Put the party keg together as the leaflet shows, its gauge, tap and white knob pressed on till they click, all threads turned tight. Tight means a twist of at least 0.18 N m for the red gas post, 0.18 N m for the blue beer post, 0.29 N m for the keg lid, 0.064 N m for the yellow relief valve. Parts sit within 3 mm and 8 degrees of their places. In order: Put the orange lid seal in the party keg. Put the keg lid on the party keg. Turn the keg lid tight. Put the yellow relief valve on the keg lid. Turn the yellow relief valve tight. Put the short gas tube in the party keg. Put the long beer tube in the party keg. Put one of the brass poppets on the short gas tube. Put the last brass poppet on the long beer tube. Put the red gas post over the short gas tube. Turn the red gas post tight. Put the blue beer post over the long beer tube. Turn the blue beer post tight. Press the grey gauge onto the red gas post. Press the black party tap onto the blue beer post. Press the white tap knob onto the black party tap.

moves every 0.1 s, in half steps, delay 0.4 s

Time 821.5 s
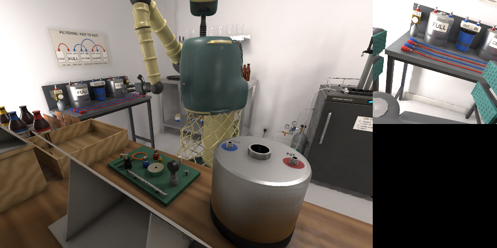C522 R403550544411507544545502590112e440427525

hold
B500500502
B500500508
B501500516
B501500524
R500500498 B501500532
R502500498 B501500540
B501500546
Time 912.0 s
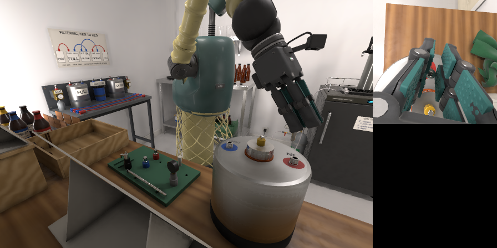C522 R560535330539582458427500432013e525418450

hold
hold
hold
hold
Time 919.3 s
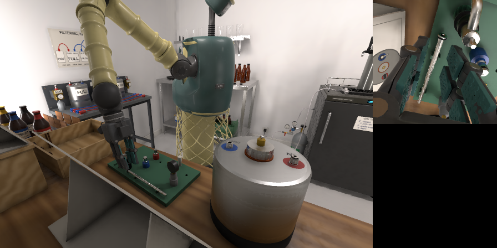C522 R450586377520597484562500578027e409440460

hold
R502498500
hold
hold
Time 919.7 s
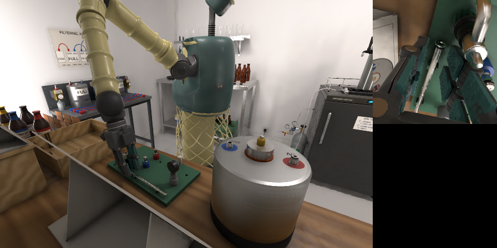C522 R451594377520597484562500578027e410443455

hold
R502498500500498500473
hold
hold
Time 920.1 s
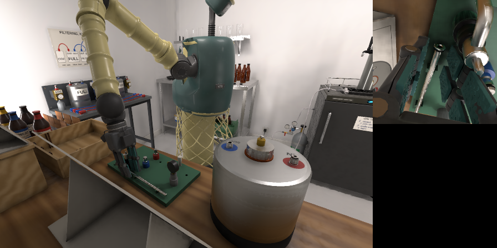C522 R451595377520597484562500578027e410444455

hold
hold
hold
R500484502500502502500
R500458502500504502500
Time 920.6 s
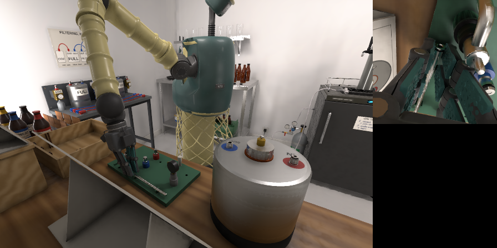C522 R451595377521597484562500579012e409444455

R504430500506516506500
R508414500511532513500
R514410497517544517500
R518414497521550517500
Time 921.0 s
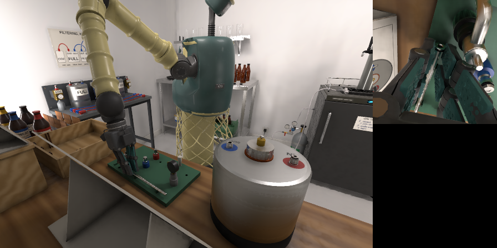C522 R450592377520597484562500578012e410443455

R520418497525554515500e609440491
R518424497527554513500
R520428493528554509500
R528428493528554507500
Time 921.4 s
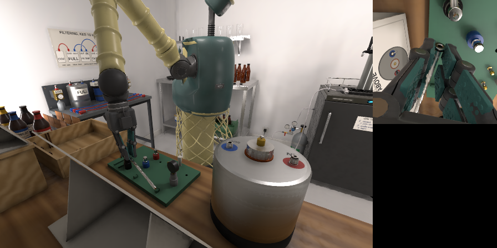C522 R452575377508599489580500560012e426427458

R532424493530554503500
R534426494530554501500
R535430490530554497500
R539434488530554495500
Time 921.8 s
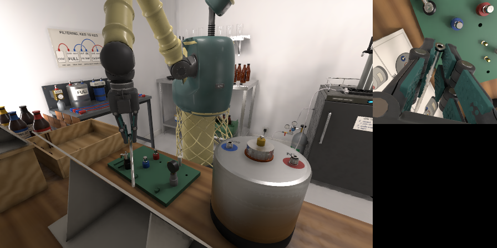C522 R456559376498600508597500524012e448416456

R542436490528554491500
R545434488529554489500
R547436488527554487500
R549440486525554483500
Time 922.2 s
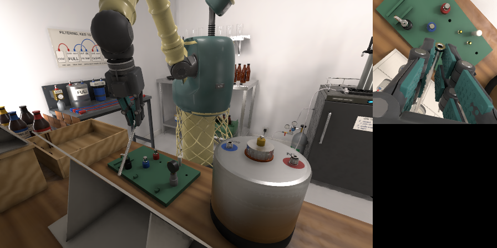C522 R464541374507595531598500479012e462414452

R551440484523554481500
R551440482523554479500
R555442482521554475500
R559446481517554473500
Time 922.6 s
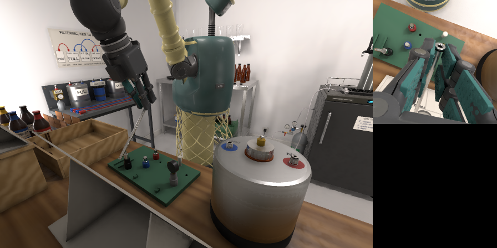C522 R473529372526588541585500447012e464415450

R559448481513554473500
R561448479511556472500
R563450477509556470500
R565454477507554470500
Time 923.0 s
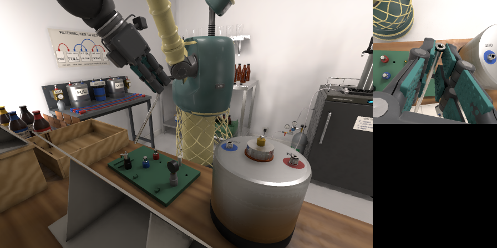C522 R484517368554575538557500418012e462415451

R565458475503556468500
R567462473499556468500
R569470473497556470500
R573478471495556470500
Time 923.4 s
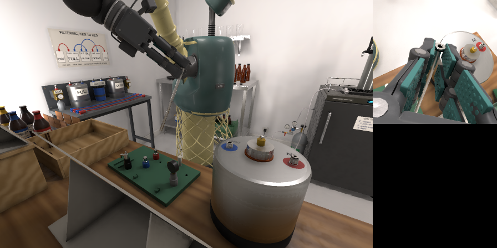C522 R497506363579559516521500402012e457412457

R571496471493552472500
R563522475493544478500e450524496
R547542480495530486500
R525544489496516494500
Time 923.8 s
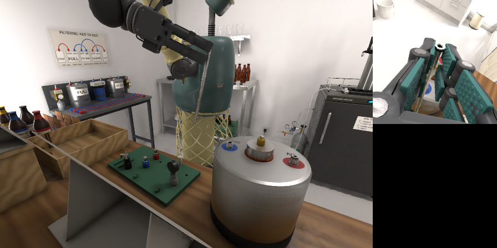C522 R512499357590540482481500402012e451408466

R508532498498508498500
hold
hold
R502500500
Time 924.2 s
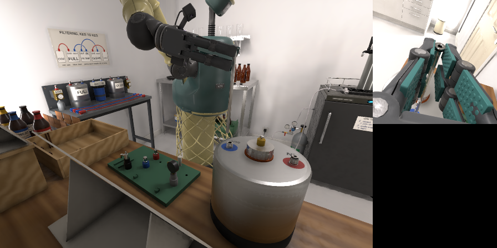C522 R524504352586527457455500411012e442412465

hold
hold
hold
R504502500
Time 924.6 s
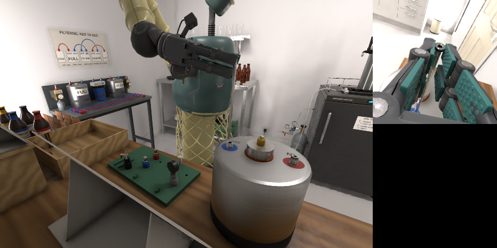C522 R525507352585526455453500412012e439415464

R508506500
R506510500
R504510500
R502508500
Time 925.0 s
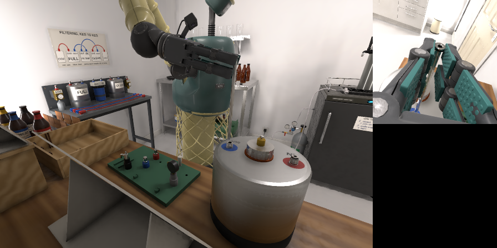C522 R525507352585526455453500412012e439415463

R500508502
R500508502
R500508500
R502508500
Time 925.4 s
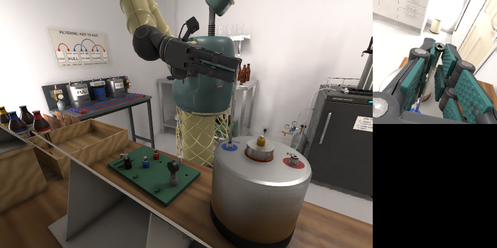C522 R526509352585526455453500412012e439416462

R502510500
hold
hold
hold
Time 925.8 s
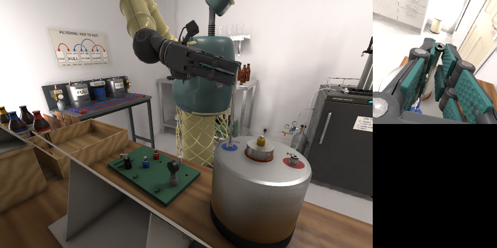C522 R525511352585526455453500412012e438417461

R500520500502500504500
R498542500506500510500e523498485
R498544500509500516500e546486490
R498534502511500523500e568470499
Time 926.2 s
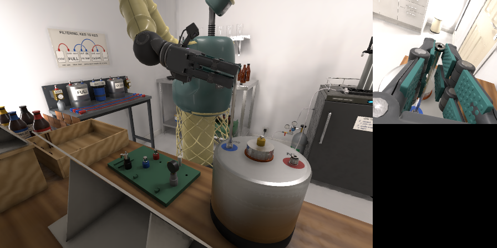C522 R526512352585526455453500412012e438418460

R500526504513500527500e582462504
R500520504513500527500e590462506
R500518500515500527500e598466506
R498518500515500527500e604470507
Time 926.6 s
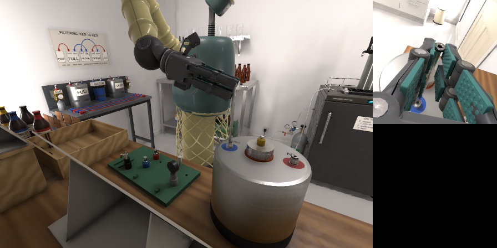C522 R525520352583535456453500412012e442417458

R500516502513500527500e606474507
R500516502513502527500
R500516502513502527500
R500516500513500527500
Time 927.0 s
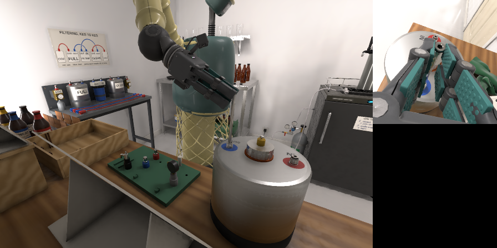C522 R524525352573556462454500411012e465408459

R500514500513500527500
R502514500513500527500
R502516502513500527500
R502516500515500527500
